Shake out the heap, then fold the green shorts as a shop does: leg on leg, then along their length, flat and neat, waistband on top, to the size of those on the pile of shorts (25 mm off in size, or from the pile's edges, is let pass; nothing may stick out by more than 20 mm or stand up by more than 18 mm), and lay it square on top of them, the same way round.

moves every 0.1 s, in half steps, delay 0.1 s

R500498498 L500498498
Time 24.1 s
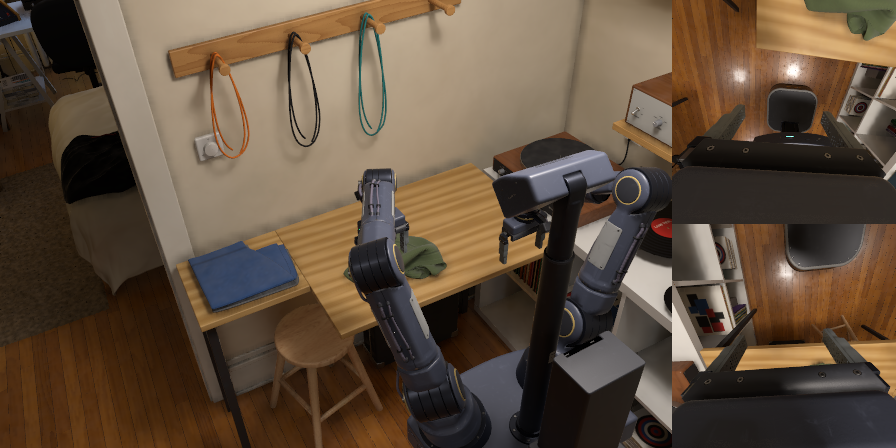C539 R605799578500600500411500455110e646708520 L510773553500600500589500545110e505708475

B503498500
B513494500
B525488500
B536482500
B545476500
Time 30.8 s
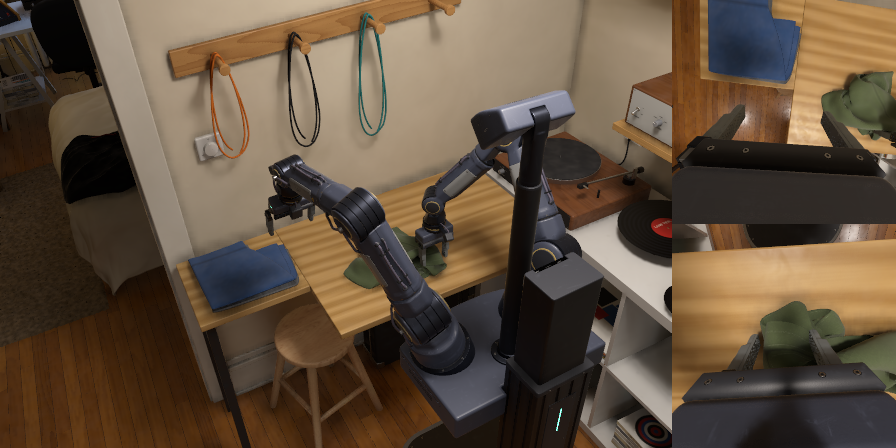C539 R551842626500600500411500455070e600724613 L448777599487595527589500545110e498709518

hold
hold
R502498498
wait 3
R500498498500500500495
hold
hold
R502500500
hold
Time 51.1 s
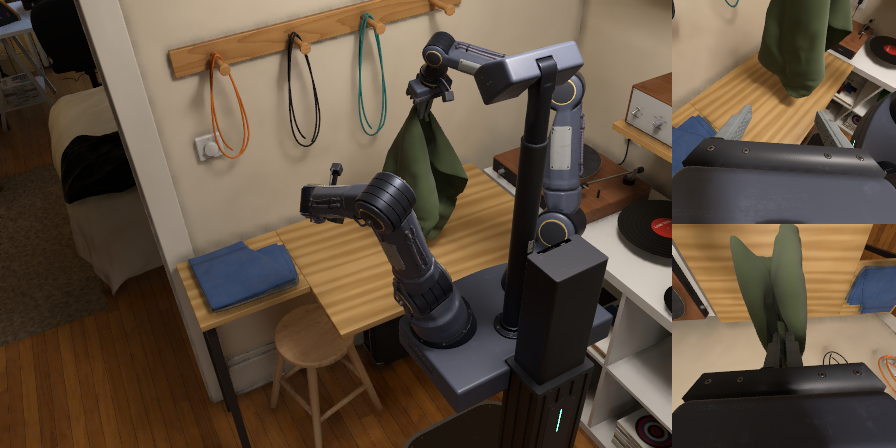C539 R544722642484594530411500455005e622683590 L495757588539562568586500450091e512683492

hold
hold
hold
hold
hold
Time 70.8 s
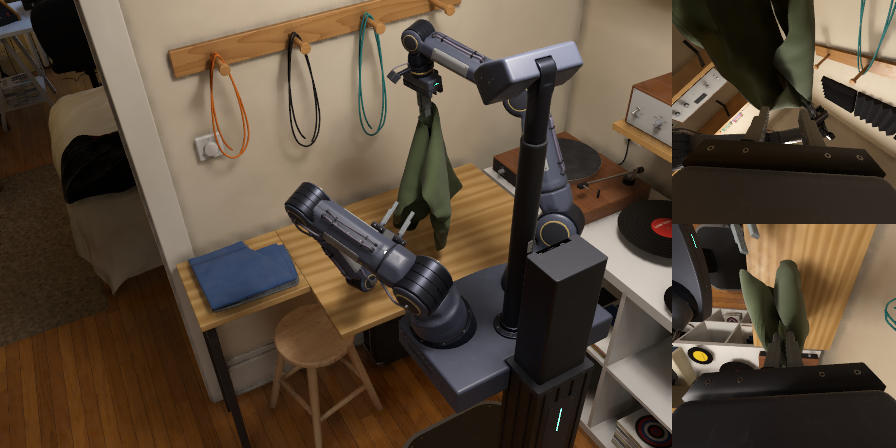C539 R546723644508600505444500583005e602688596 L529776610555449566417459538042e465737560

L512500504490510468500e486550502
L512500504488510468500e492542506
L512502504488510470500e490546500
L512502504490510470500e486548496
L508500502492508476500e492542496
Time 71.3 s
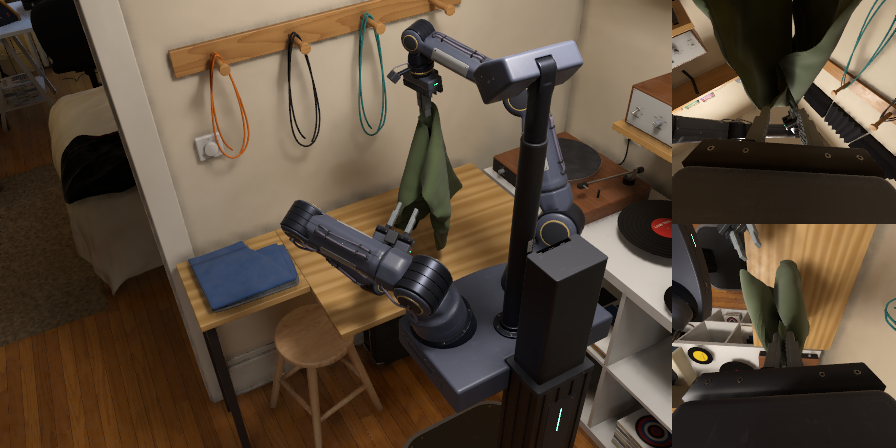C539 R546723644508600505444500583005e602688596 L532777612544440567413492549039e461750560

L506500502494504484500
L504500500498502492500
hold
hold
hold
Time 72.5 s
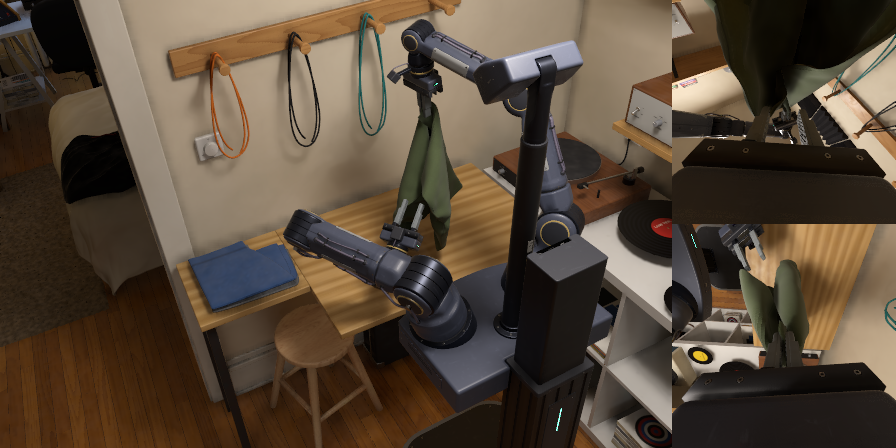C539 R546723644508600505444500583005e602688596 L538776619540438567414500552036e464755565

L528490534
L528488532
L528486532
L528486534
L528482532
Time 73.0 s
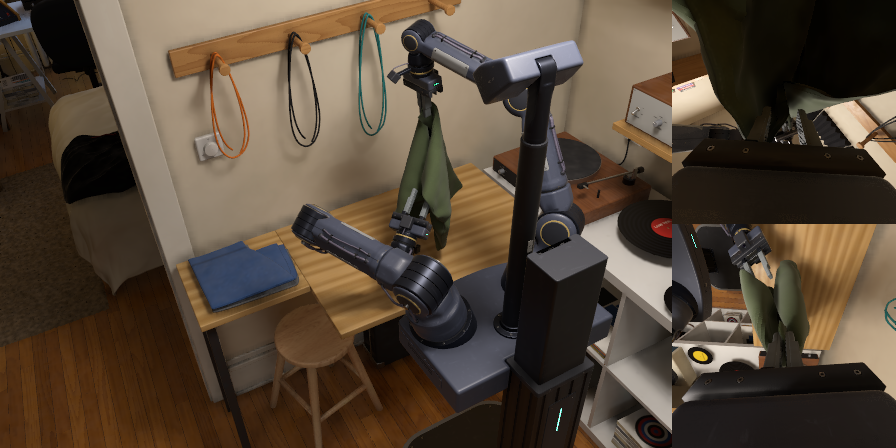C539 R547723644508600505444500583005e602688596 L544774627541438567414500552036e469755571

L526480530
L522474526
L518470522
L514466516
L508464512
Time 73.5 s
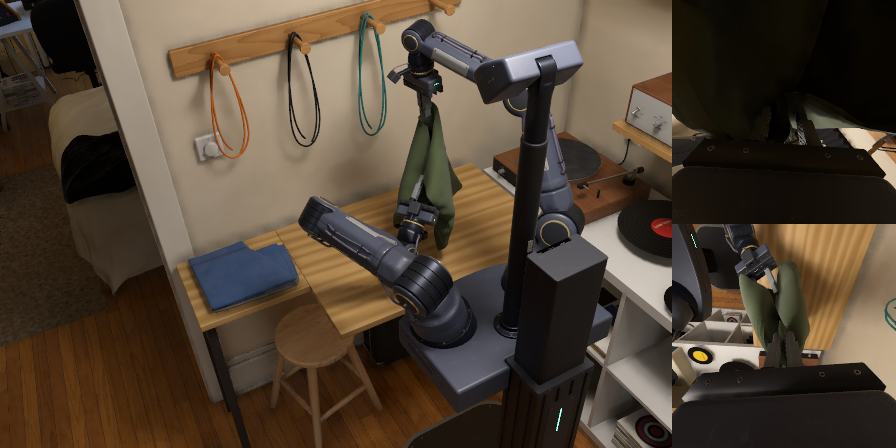C539 R547723644508600505444500583005e602688596 L550768635540438567414500551036e472751574

L506468506e506468500
L504474504e506474500
L504484500e504488500
L502494498e498496498
Le496502498
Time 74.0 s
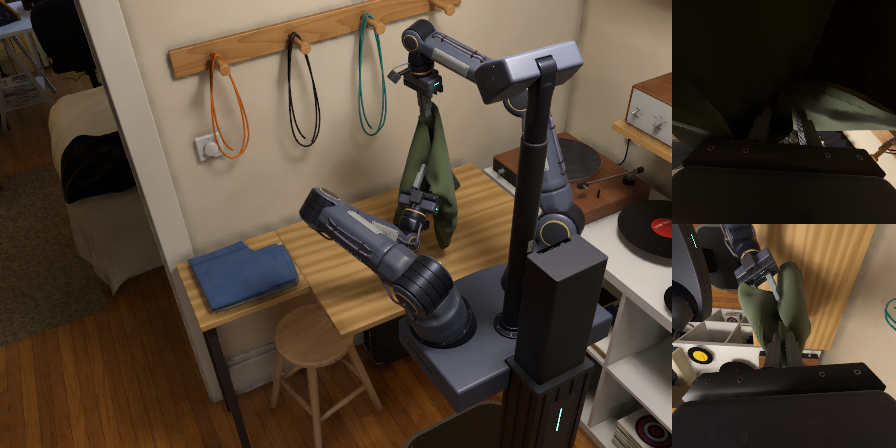C539 R547723644508600505444500583005e602688596 L551761637541438567414500552036e473746574

hold
hold
hold
hold
hold
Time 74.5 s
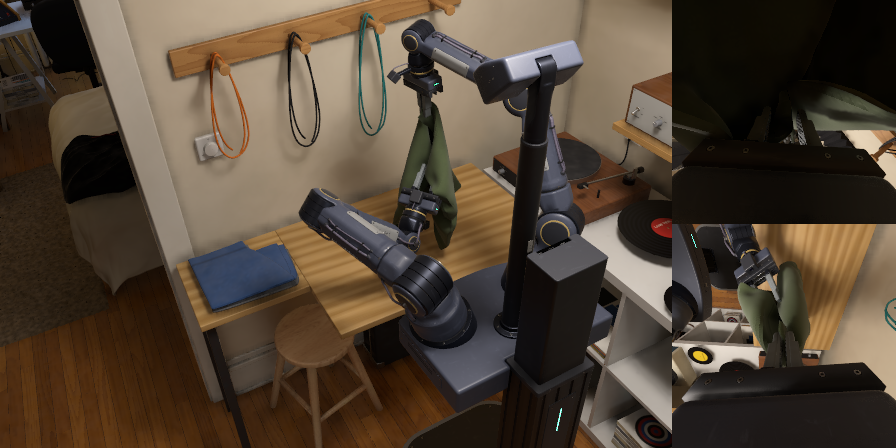C539 R547723644508600505444500583005e602688596 L551761637541438567414500551036e473747574

hold
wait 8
L506492504
L510486508
L514486510
L512488508
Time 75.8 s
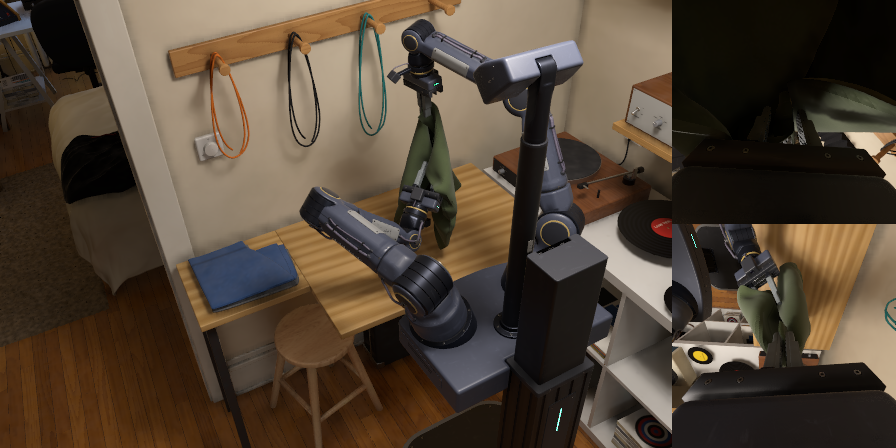C539 R547723644508600505444500583005e602688596 L553759639541438567414500552036e474746575

L508490504
hold
hold
L502500498500500500490
L502500498500500500490
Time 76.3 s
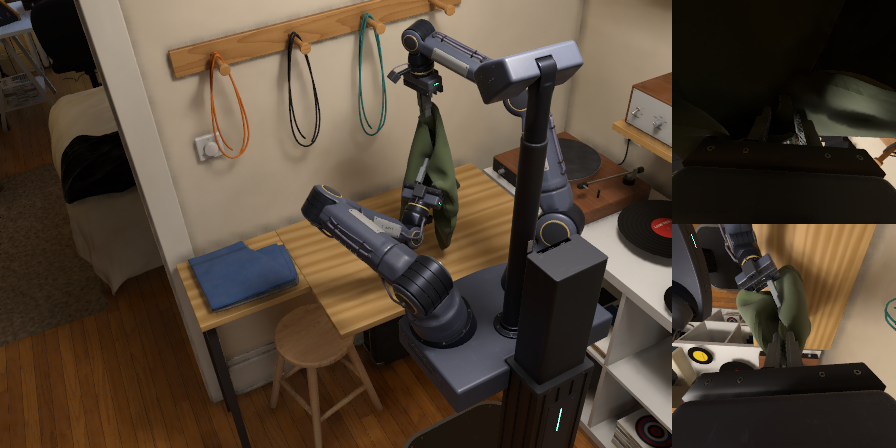C539 R547723644508600505444500583005e602688596 L553759639541438567414500551036e474745575

L502498498500500500490
L500498498500500500490
L500498498500500500490
L500500498500500500490
L502498498500500500490
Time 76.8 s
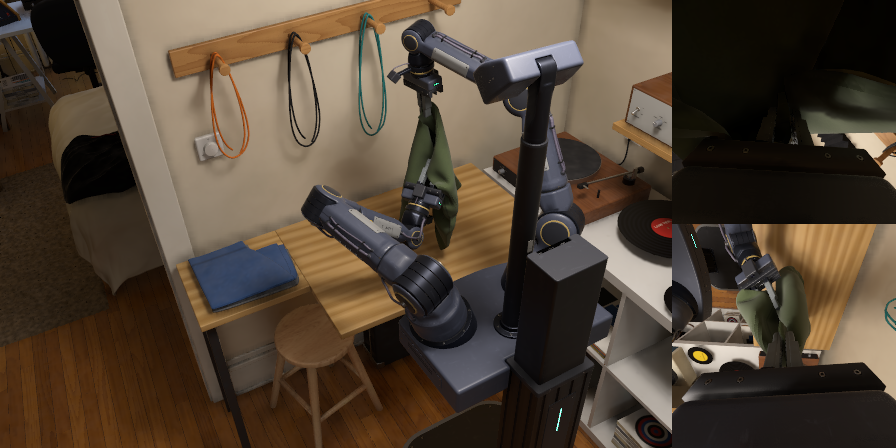C539 R547723644508600505444500583005e602688596 L553759639541438567414500552016e474745575

L502498498500500500492
L502498498500500502495
hold
L502500498500500500500
hold
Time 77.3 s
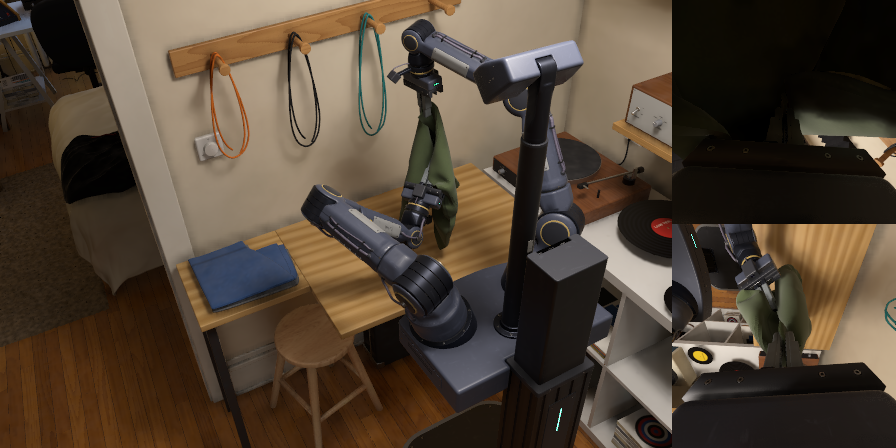C539 R547723644508600505444500583005e602688596 L553759639541439567414500552004e474745575

hold
hold
hold
L500498498
hold
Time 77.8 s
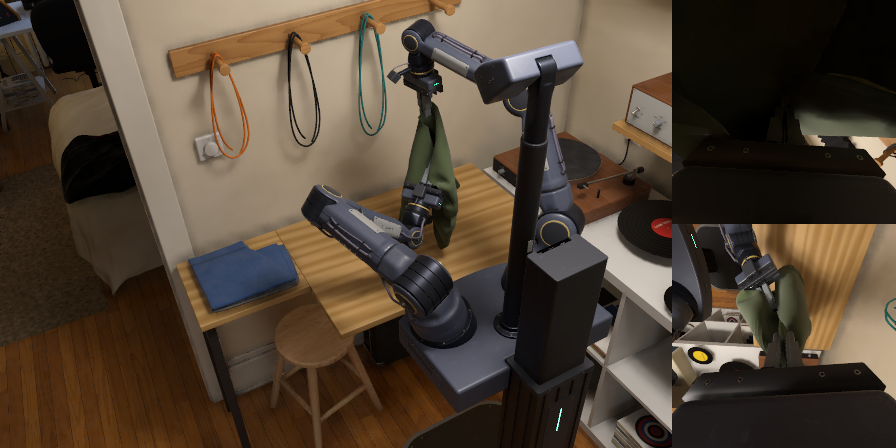C539 R547723644508600505444500583005e602688596 L553759639541438567414500552004e474745575

hold
hold
hold
hold
hold
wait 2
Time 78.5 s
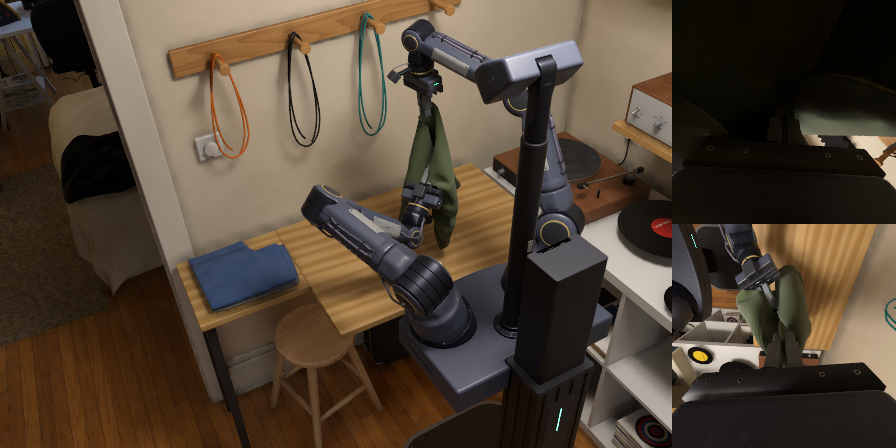C539 R547723644508600505444500583005e602688596 L553759639541438567414500552004e474745575

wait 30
L500498496
hold
hold
hold
hold
hold
hold
hold
hold
hold
hold
hold
hold
hold
hold
L498498492502496506500
L492498484506492512500
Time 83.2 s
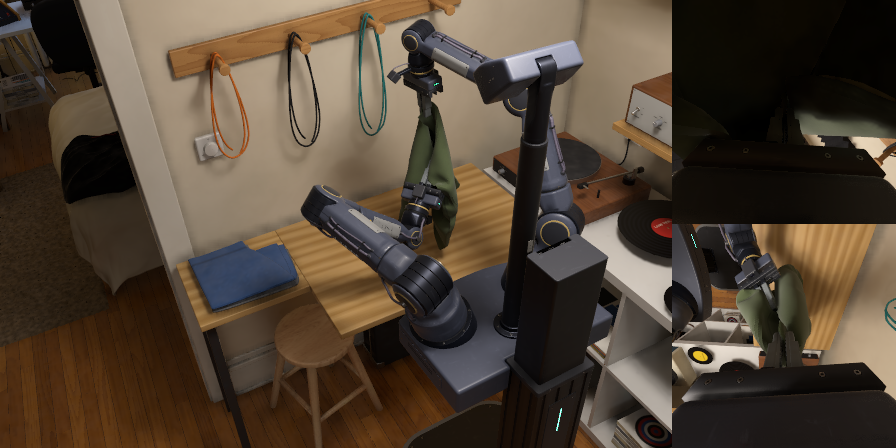C539 R547723644508600505444500583005e602688596 L553759639541439568414499551004e474744575

L486496476508488518500
L484494472510484522500
R504496498 L482492468512482526500
L480492466512480528500
R506494496 L480490468512480528500
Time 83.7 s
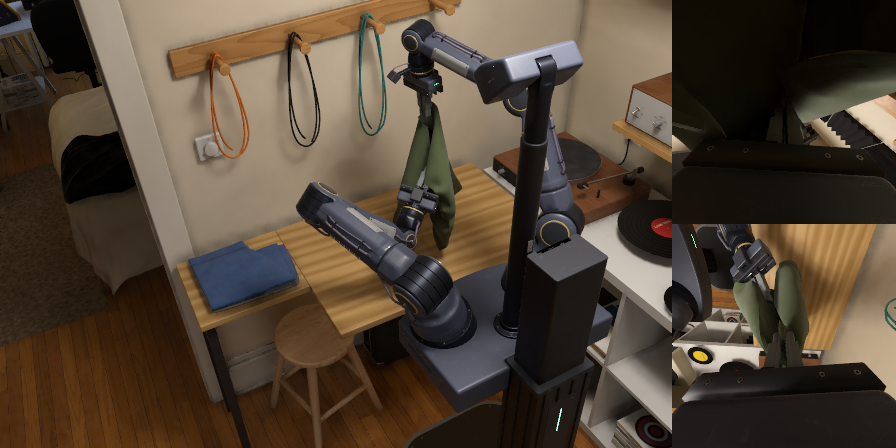C539 R547723644508600505444500583005e602688596 L549758633543441568410478538004e471737569

L482488470514480530500
R506494496 L482488470514480530500
R506494498 L482488474512480528500
R506492498 L482486476512480528500
R506492498 L484486478514482528500
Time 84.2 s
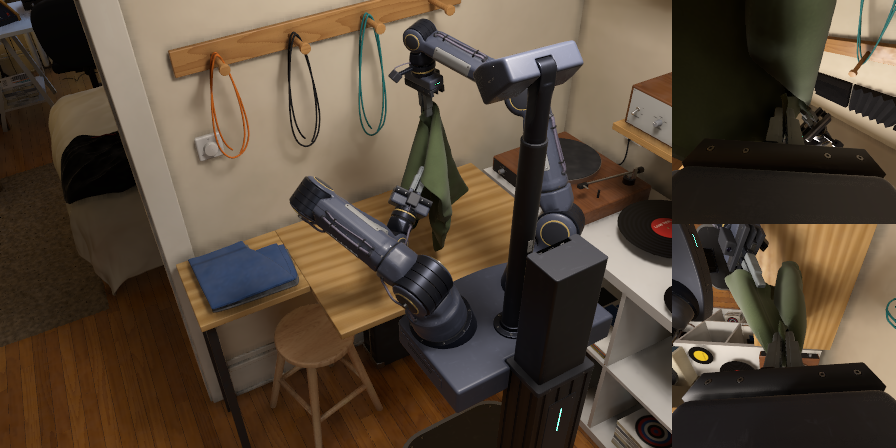C539 R548722643508600505444501583005e603687595 L543754625546446571415449515004e470727561

R506492496502500500500 L484486480514484530500
R508492496504500500500 L484486482514486530500
R508490498 L484484482516486532500
R508488498504498502500 L486482484516488532500
R508486498504498502500 L486478484514488532500
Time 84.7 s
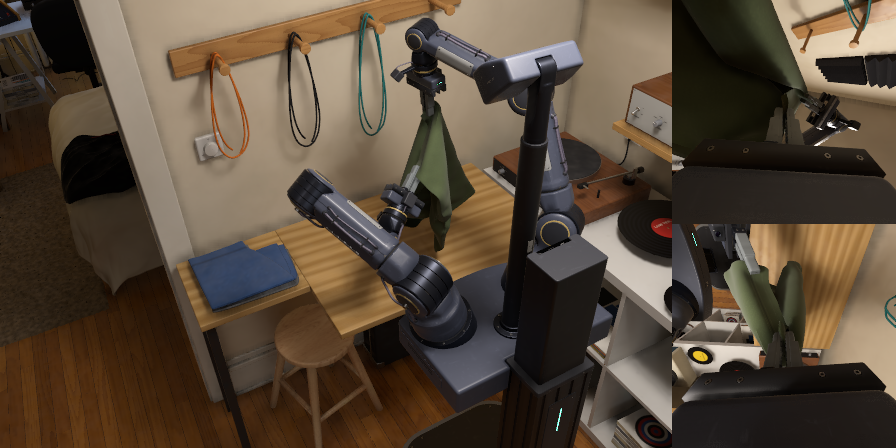C539 R549721643507600506444498583005e605686594 L538750621551450570433426496004e471716553

R510486496504498502500 L488476484514488532500
R512484496504498500500 L486474484516488534500
R512484496506498500500 L488474486516490532500
R510484496506498502500 L488472488514490532500
R512484494504498502500 L488470488514488532500
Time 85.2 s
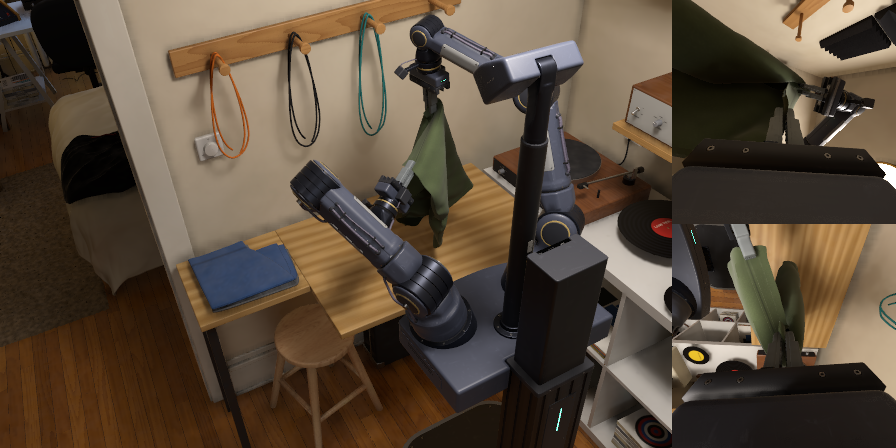C539 R550718642505599509442495582005e608685592 L535743618557455569456413480003e476703541

R512482494504498500500 L488468488516488534500
R512482496504498500500 L490470488514488532500
R512482496504498500500 L490470490514488532500
R514482496504498502500 L490468490514488532500
R514484496506498502500 L490468492514488532500
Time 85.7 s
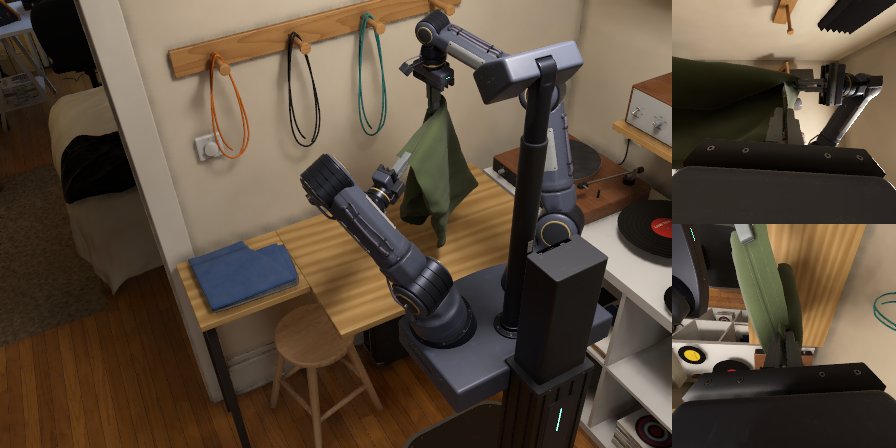C539 R552715640503599511441492580005e611684591 L532735616561464571487408464003e485693528

R512484496 L492470494516490532500
R512484496504498500500 L494472494518492532500
R512486496504496500500 L494472494518496532500
R512486496 L494470494518496532500
R512484496504498500500 L494468492520496532500
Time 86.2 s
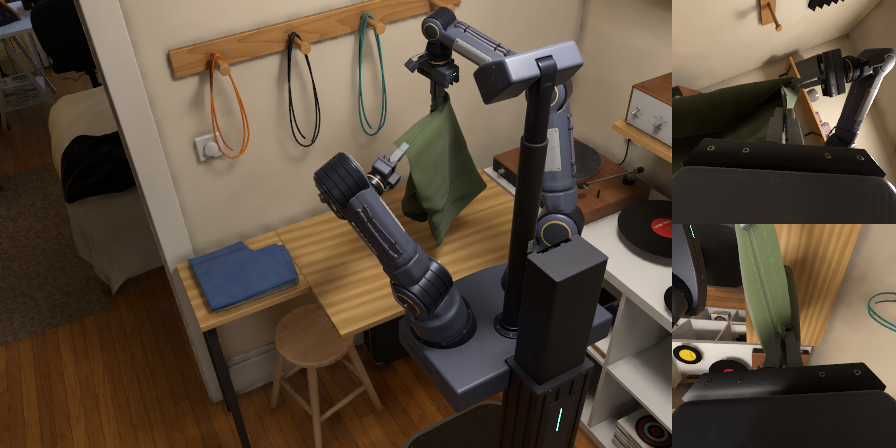C539 R554712639501599514439489579005e614683589 L530727615565472570516415450003e492687518

R512484496506498502500 L494468494520498532500
R512486496 L496470494520498532500
R512486496504498500500 L496468496520498532500
R512484496504498500500 L494468496520496532500
R512484494504498500500 L494468496520496532500
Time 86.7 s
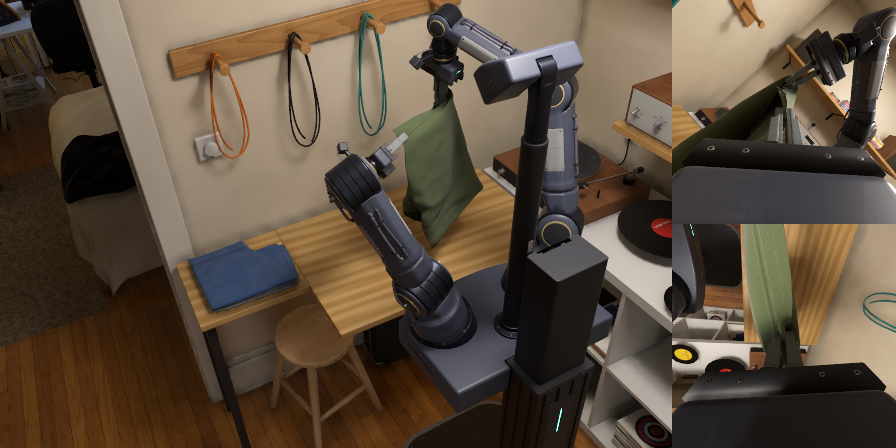C539 R556708638498599517438486577005e617682587 L529718614571480567543437436003e498684511

R514486494504498500500 L494468496520498532500
R514486496504498500500 L494468498520498532500
R514486496506498500500 L494468498520496532500
R514486496 L494466498520496532500
R514486496504500500500 L494466498520496530500
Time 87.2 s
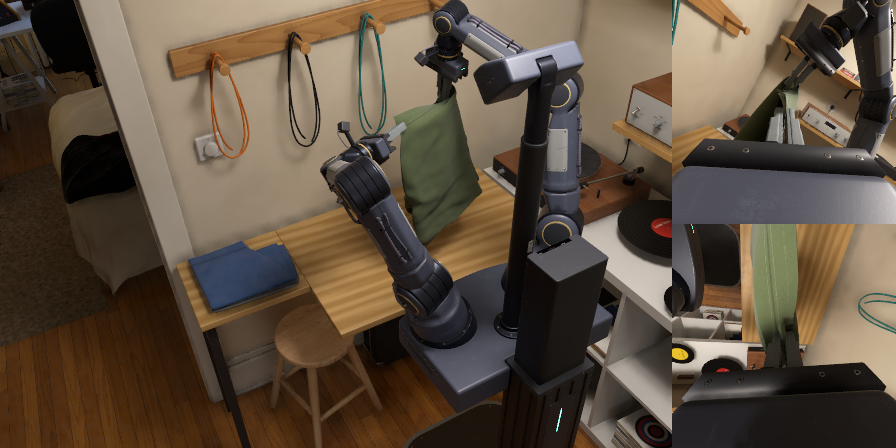C539 R558705636496598519437483576005e620681586 L529711614574488566558461428003e502683506

R512486496504498500500 L494466500520496530500
R512488496 L494470500518498526500
R512490498 L494474498514498522500
R510492498504500500500 L494480498510498516500
L496488498506498508500
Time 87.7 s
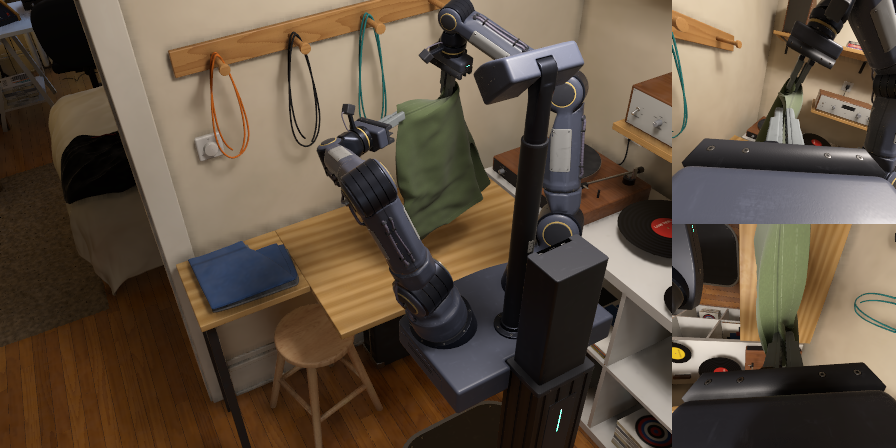C539 R559703635494598520436481575005e622681585 L528704614575496566566488425003e505683503

R508498500502500498500
hold
L494498498
R506498500
hold
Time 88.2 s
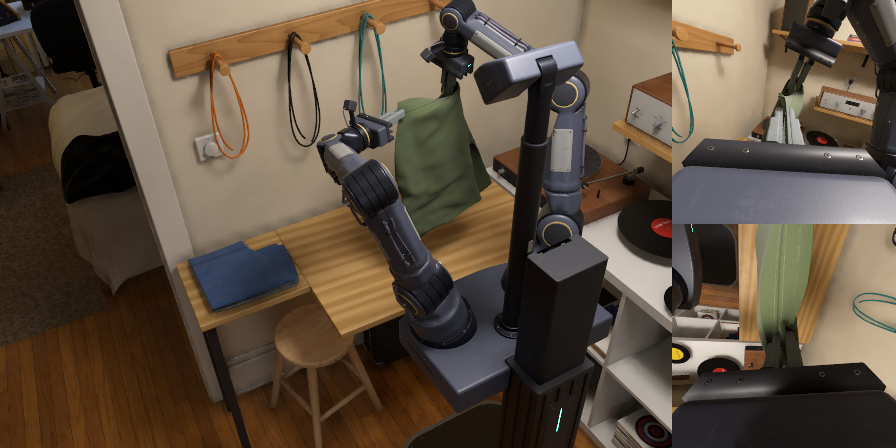C539 R560702635494598521436480574005e622681585 L528703615575496566566491425003e505683503

hold
hold
hold
hold
hold
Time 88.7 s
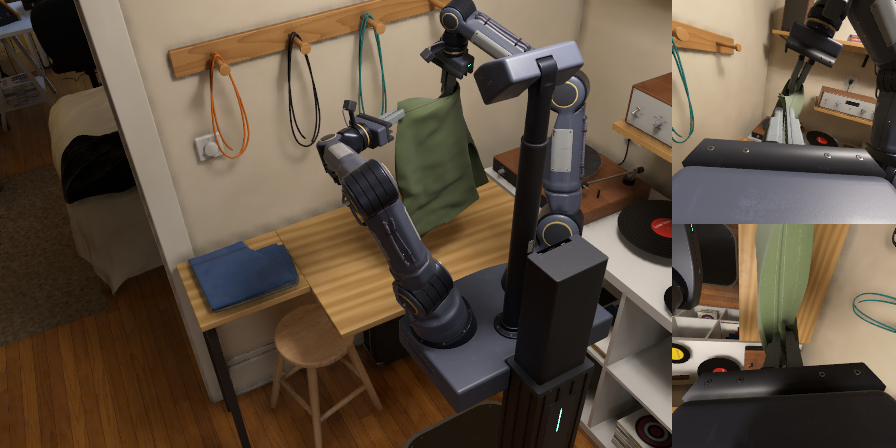C539 R560702635494598521436480574005e622681585 L528703615575496566566491425003e505683503

hold
hold
hold
hold
hold
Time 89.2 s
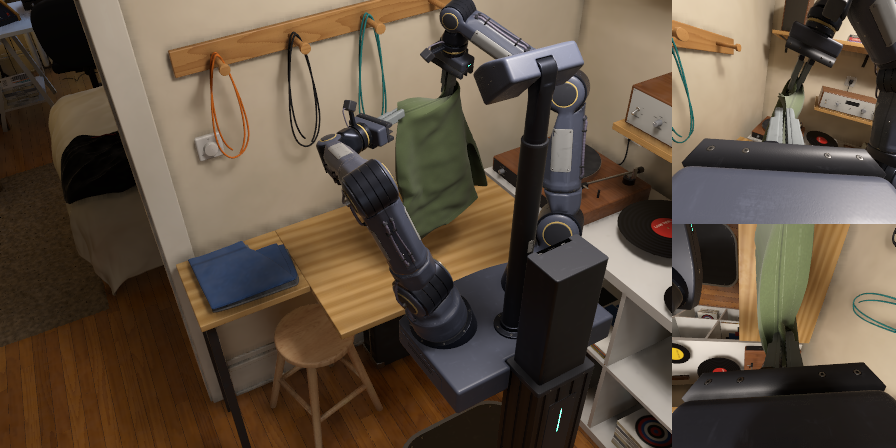C539 R560702635494598521436480574005e622681585 L528703615575496566566491425003e505683503

hold
hold
hold
hold
hold
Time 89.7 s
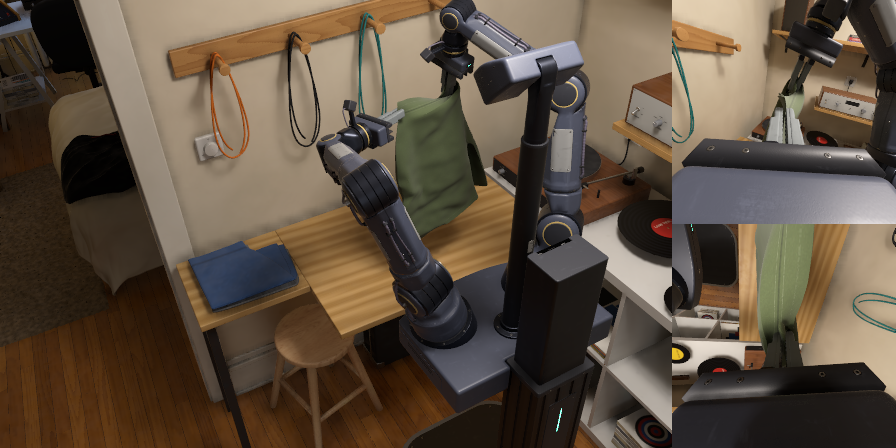C539 R560702635494598521436480574005e622681585 L528703615575496566566491425003e505683503

hold
hold
hold
hold
hold
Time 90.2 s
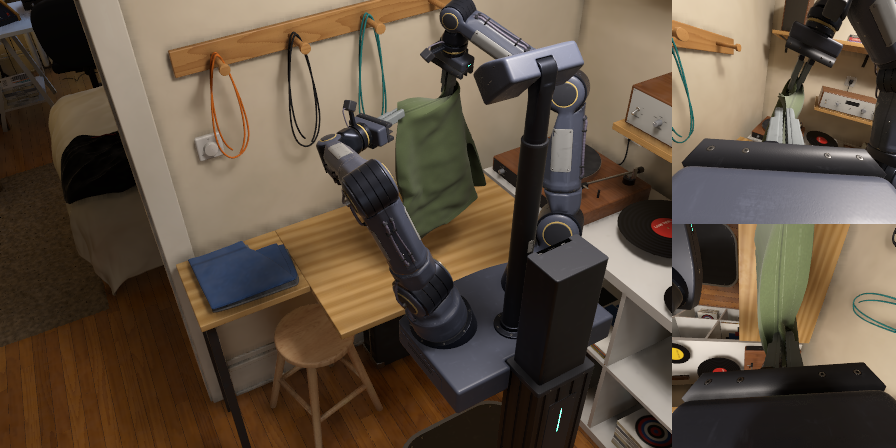C539 R560702635494598521436480574005e622681585 L528703615575496566566491425003e505683503

hold
hold
hold
hold
hold
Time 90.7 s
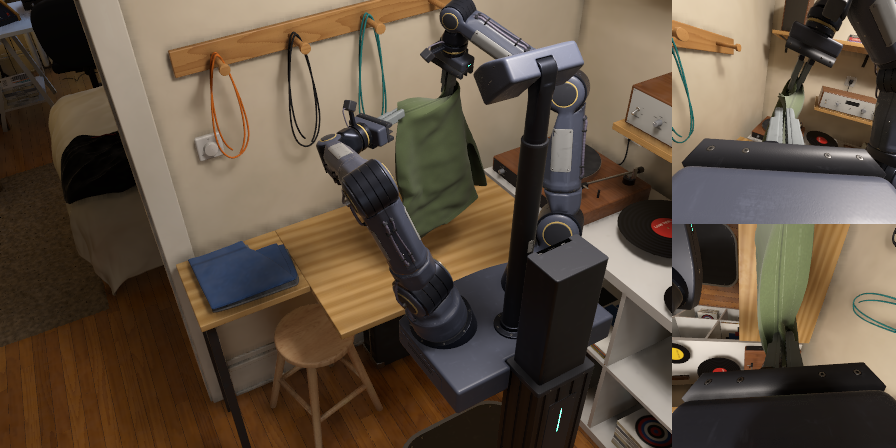C539 R560702635494598521436480574005e622681585 L528703615575496566566491425003e505683503

hold
hold
hold
hold
hold
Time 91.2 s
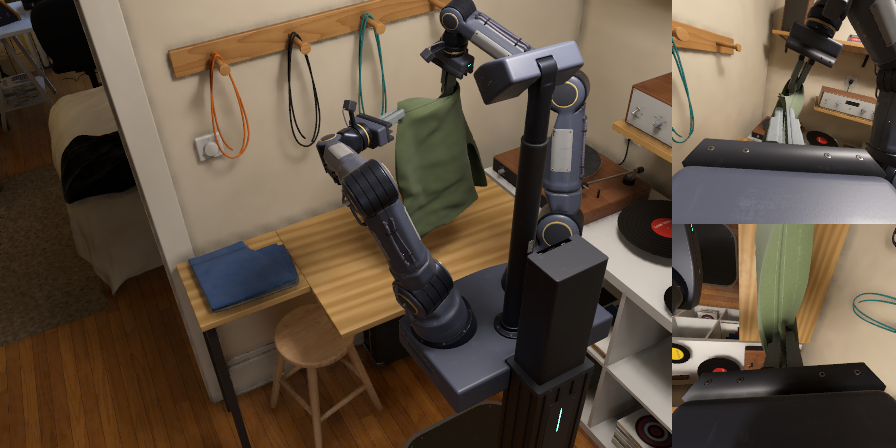C539 R560702635494598521436480574005e622681585 L528703615575496566566491425003e505683503

hold
hold
hold
hold
R502498498500500500500
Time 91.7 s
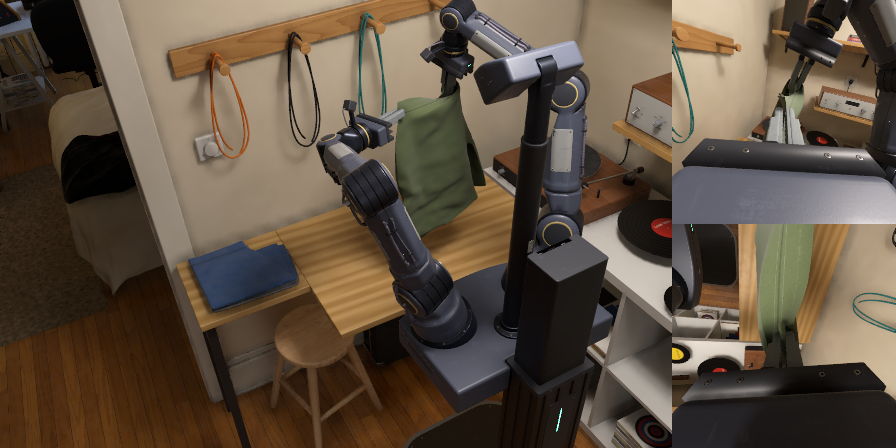C539 R560702635494598521436480574005e622681585 L528703615575496566566491425003e505683503

hold
hold
hold
R504500500502500498535
hold
hold
